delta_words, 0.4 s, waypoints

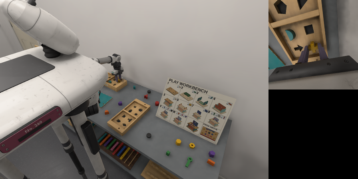R -171 775 1176, 0 100 0, 63 0 77, 31. Base. Camera 1651, -2 61 80, 100 3 0

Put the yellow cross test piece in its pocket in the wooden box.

R down 8 tipaway 0 close 8 B500500500
